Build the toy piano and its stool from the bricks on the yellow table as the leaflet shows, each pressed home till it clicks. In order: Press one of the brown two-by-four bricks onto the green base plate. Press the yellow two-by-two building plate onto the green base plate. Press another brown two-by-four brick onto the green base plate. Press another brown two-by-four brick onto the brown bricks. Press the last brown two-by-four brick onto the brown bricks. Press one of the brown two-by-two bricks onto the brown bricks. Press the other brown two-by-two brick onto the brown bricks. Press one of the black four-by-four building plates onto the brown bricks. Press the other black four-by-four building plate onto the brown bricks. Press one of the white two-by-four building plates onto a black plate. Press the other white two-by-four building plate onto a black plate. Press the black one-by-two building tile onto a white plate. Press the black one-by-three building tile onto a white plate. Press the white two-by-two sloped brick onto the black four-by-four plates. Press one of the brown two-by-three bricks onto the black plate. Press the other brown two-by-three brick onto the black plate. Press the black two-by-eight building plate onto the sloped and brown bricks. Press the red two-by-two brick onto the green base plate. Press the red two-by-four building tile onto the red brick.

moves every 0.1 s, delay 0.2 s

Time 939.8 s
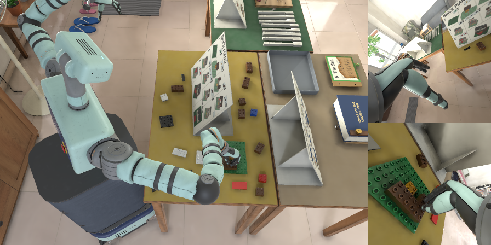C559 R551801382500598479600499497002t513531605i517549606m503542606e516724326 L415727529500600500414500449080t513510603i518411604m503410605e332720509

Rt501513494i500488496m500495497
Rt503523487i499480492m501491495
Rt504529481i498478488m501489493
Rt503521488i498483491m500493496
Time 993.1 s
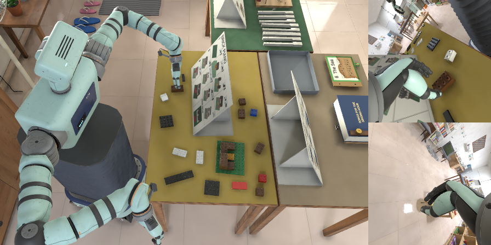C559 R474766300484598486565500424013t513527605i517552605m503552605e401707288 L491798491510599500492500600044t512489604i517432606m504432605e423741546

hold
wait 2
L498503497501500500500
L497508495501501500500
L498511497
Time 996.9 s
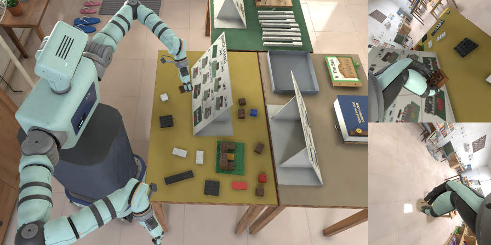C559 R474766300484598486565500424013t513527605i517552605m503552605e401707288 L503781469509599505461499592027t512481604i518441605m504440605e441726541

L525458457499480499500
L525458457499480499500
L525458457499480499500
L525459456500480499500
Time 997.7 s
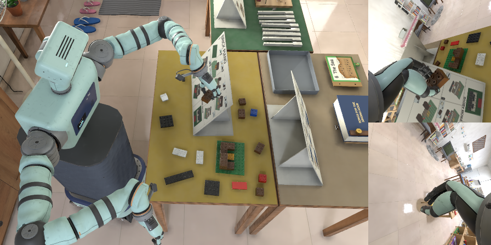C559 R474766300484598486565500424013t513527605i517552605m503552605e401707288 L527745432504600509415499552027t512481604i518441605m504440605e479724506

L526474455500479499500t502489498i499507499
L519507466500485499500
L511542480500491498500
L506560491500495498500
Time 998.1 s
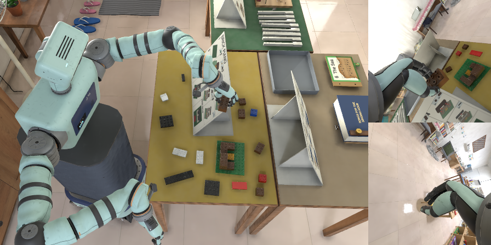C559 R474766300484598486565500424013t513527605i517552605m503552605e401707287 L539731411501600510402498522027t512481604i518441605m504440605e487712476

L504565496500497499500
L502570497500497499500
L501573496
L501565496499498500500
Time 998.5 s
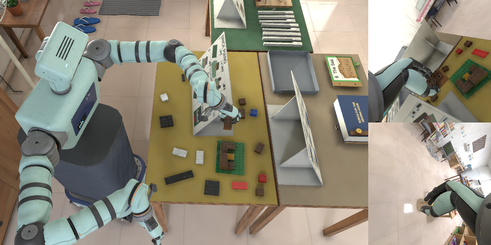C559 R474766300484598486565500424013t513527605i517552605m503552605e401707287 L543754405501599511401500511027t513480604i517441605m504440605e489724470

L501553496499498500500
L501538498
L500525499
L499515501
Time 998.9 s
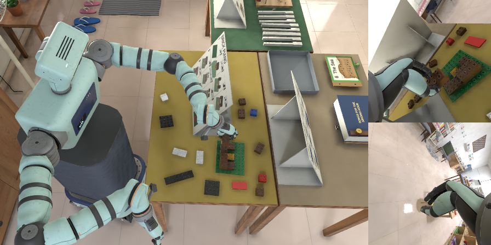C559 R474766300484598486565500424013t513527605i517552605m503552605e401707287 L545783402501599510400500508027t513480604i517441605m504440605e488739468

L499509501500499500500t500490497
L499506501
L499503501
L499501501
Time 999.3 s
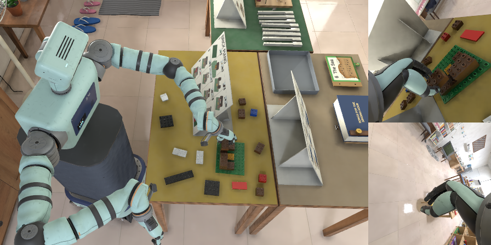C559 R474766300485598486565500424013t513527605i517552605m503552605e401707287 L545792402501599510400500507027t513480604i517441605m504440605e487743466

hold
hold
hold
hold
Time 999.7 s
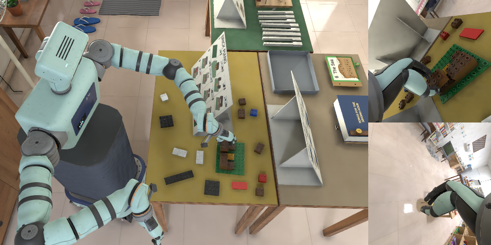C559 R474766300484598486565500424013t513527605i517552605m503552605e401707287 L545794402500599511400500507027t513481604i517441605m504440605e487744466

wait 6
L499498502
hold
hold
Lt500490498i500507498
hold
hold
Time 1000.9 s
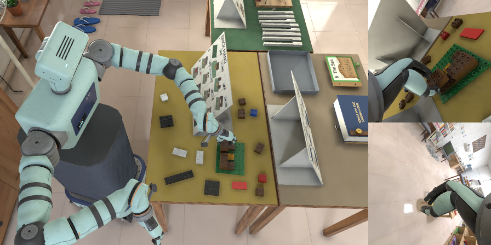C559 R474766300484598486565500424013t513527605i517552605m503552605e401707287 L545793402500599510400500507027t513481604i517441605m504440605e487744466

L500500501499503500500
L501503500498504499500
L500507500
L499510500500501500500
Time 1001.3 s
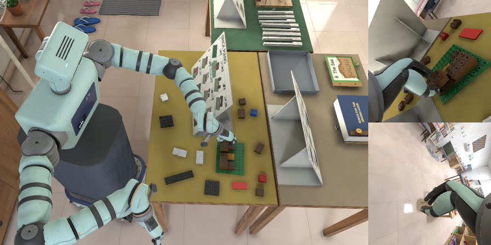C559 R474766300484598486565500424013t513527605i517552605m503552605e401707287 L545794402501600510400500509027t512481604i518441605m504440605e487744467

L499509499
L499506500
L499503500
L499502501
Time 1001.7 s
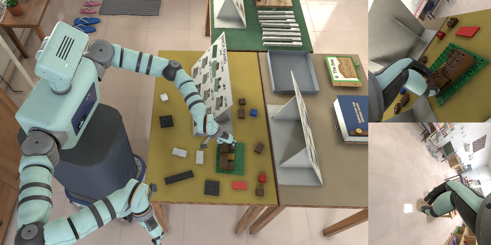C559 R474766300484598486565500424013t513527605i517552605m503552605e401707287 L546798401501600509401500511027t512481604i518441605m504440605e486747466

L498501501
L499501501
L499501501
L499501501
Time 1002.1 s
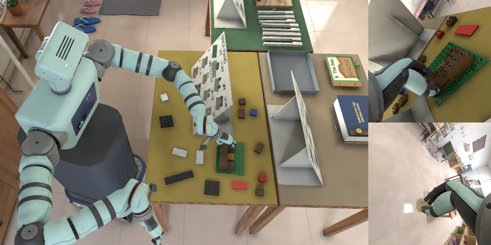C559 R474766300484598486565500424013t513527605i517552605m503552605e401707287 L545800401501600509401500511027t512481604i518441605m504441605e486747466

hold
L499501501
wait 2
Lt502481495i500512497m500506498
Lt503470489i500520494m500510497
L499504501t504466486i499522492m500511496
L499507501t504466486i499522492
L499509501
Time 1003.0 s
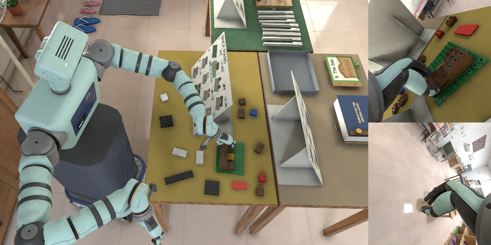C559 R474766300485598486565500424013t513527605i517552605m503552605e401707287 L545800401502600509401501511026t512480604i518442605m503441605e486748466

L499512502
L499513502m501511497
hold
hold
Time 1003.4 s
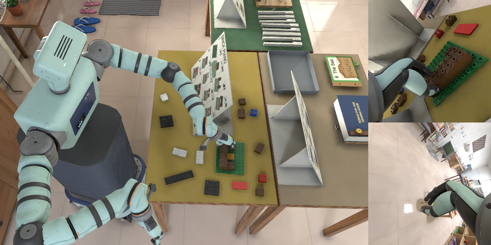C559 R474766300485598486565500424013t513527605i517552605m503552605e401707288 L545802401502600509401501511025t511480604i518442605m503441604e485749465

L499513501
L499515501
hold
L499512502
hold
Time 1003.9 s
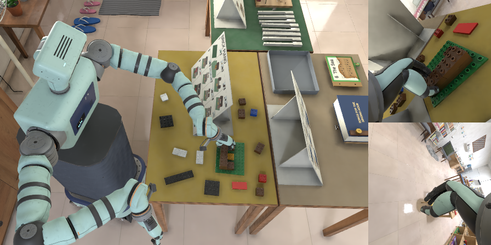C559 R474766300485598486565500424013t513527605i517552605m503552605e401708288 L545802401503600509401502511025t511480604i518442605m503442604e485749465

hold
L499509502t502482495i499511497m500506499
L499505502t500499500i500501500m500501500
L499503502t500501500i500499500m500499500
L499501502t500501500i500499500m500498500
L498499502t500501500i500498500m500497501
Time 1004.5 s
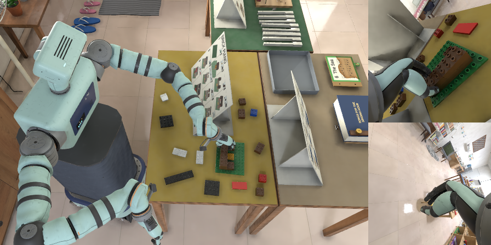C559 R474766300485598486565500424013t513527605i517552605m503552605e401708288 L545802401502600509401501511026t511480604i518442605m503441604e485749465

L498498502t500501500i500497500m500496501
L499495502t501506500i500493500m500492502
R499497500t500497500i500503500m500503500 L499492502t502504500i500495500m500491501
R498491496t500492500i500508500m500508500 L499489501i500498500m500494501
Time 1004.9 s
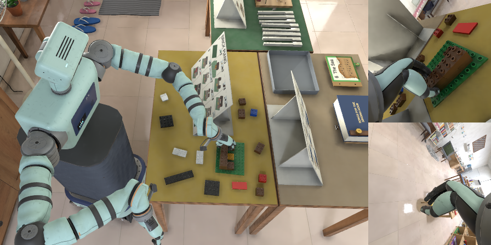C559 R474766300485598486565500424013t513527605i517552605m503552605e401707287 L545802401502600509401501511031t511483604i518439605m503440604e485749465

R497482490501499499500t500487500i500514500m500513500 L499487501t501500500m500500501
R496471482502498497500t500487500i500514500m500513500 L498484501m500502500
R495462473503498497500i500509500 L498481501
R494457466503498497500t500495500 L497475502499501500500
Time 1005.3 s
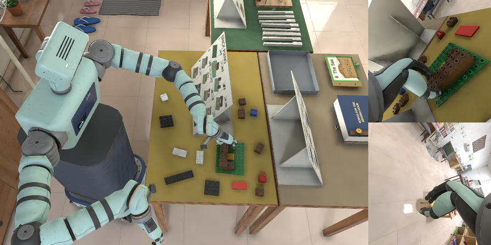C559 R474763297485598487566500425026t513520605i517559606m503559605e398706287 L546798401501600509401500511041t512487604i518435605m503432605e486747466

R494455462503497496500 L496468504499502500500m500501500e505484507
R494458462504497495500 L494456506500503501500
R494464465503497496500 L490446508500504501500
R495474473502498497500 L482444514499508501500
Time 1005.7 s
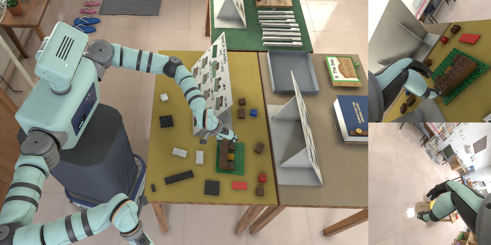C559 R472745283491599492569500427044t512511605i518568605m503568605e386703286 L545788402502600508401501512039t512487604i518435605m503434605e487742469

R496484482501499498500 L473448520499512501500
R498491492500499499500 L466454527498516501500
R499496499 L461463531498518501500
L457488533499520502500
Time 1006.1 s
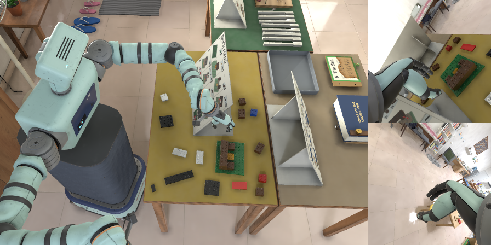C559 R470733270496600496571500430044t512511605i518568605m503568605e381702286 L537764407503600507403501524039t512487604i518435605m503435605e488731480

L455514534499521503500
L456527534498521503500
L457532533498521503500
L461532530499519503500
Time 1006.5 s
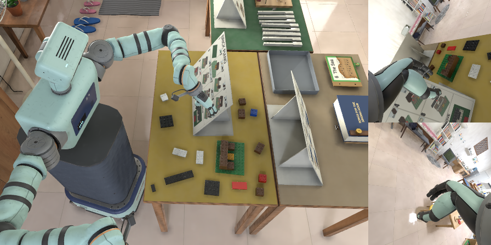C559 R470733269496600496571500430044t512511605i518568605m503568605e381702286 L518759421504600503415501552039t512487604i518435605m503435605e481730503

L466530526499516503500
L475524518499511503500
L484517512500507502500
L492509506500504501500
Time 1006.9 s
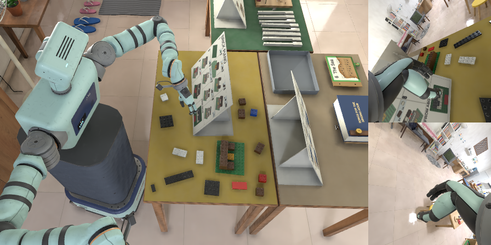C559 R470733269496600496571500430044t512511605i518568605m503568605e381702286 L501773433501600500433501574039t512487604i518435605m503435605e467734523

L497502502
hold
hold
hold
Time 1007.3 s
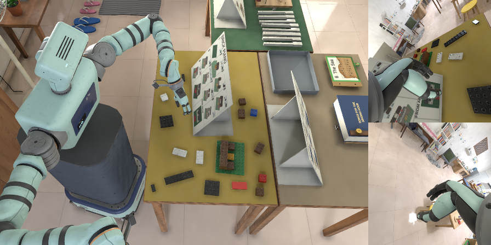C559 R470733269496600496571500430044t512511605i518568605m503568605e381702286 L497778436500600500438500578039t512487604i518435605m503435605e463735527

hold
hold
R499498502
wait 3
B500499501
B500497504
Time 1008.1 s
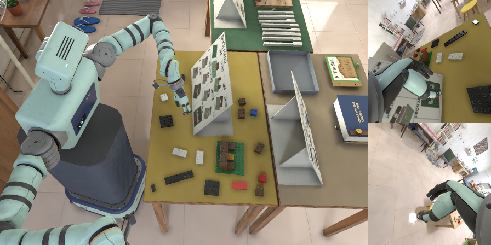C559 R470733270496600496571500430044t512511605i518568605m503568605e381702286 L497778436500600500438500578039t512487604i518435605m503435605e463735527

B499493509
B498490514
B498486519
B498483523
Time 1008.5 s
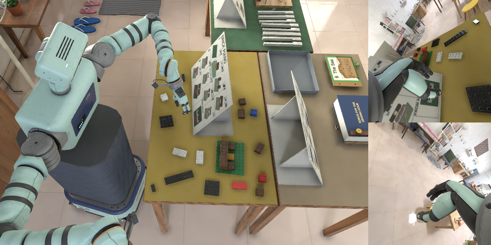C559 R473732270496600495573500431044t512511605i518568605m503568605e382702285 L496778437500600499436500577039t512487604i518435605m503435605e461735526

B498480528
B498476533
B497473537
B497470541
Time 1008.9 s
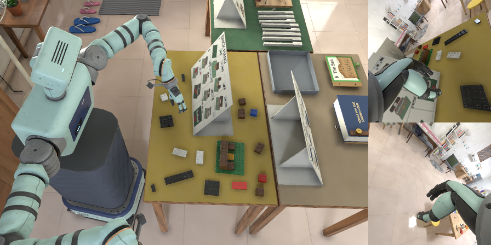C559 R481732270497600495578500437044t512511605i518568605m503568605e389702279 L491778439500600500430500572039t512487604i518435605m503435605e450735525

B497467545
B496464549
B496461553
R499499499 B497459557
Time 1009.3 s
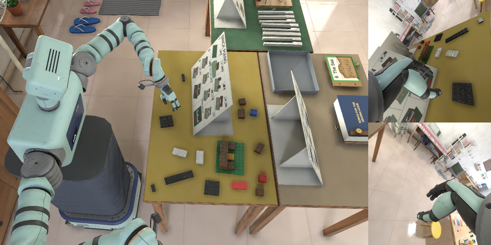C559 R495732272497600495586500448044t512511605i518568605m503568605e402702269 L483778441500600500421500562039t512487604i518435605m503435605e432735521

B497456560
B496454563
B496452567
B496449570
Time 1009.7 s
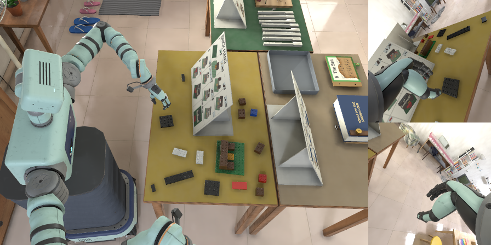C559 R514732278498600494594500465044t512511605i518568605m503568605e423702259 L471778442500600499412500547039t512487604i518435605m503435605e407735512

B496447572
B496446574
B496444576
B496442579
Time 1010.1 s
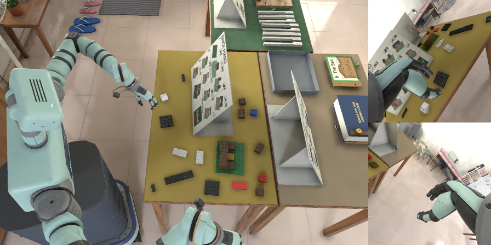C559 R534732290500600494599500486044t512511605i518568605m503568605e449702251 L456778440500600500403500526039t512487604i518435605m503435605e379735495

B496442581
B496441582
B496440582
B496439583
